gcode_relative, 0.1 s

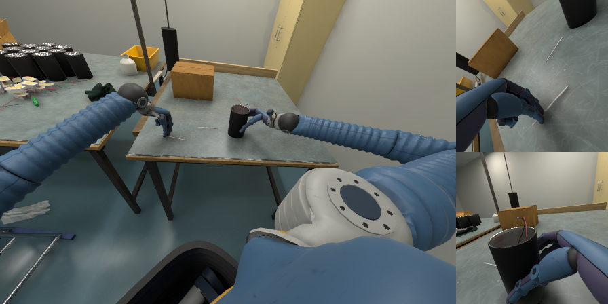R 471 -637 70, 64 52 -57, 70 -70 15, 92, tips 15 -15 141, 23 93 142, 6 90 142, -11 85 137. L 681 -335 25, -4 2 -100, -43 90 3, 0, tips 15 -33 144, 24 -47 142, 6 -45 142, -9 -33 65. Camera 120 -71 504, 41 -58 -70, -74 -66 12

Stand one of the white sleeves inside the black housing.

T1 G91 G1 X-0.1 Y-0.1 Z0.0 A0.0 B0.0 C0.0 S77.1
T2 G91 G1 X0.3 Y-0.7 Z7.5 A0.0 B0.0 C0.0 S0.1
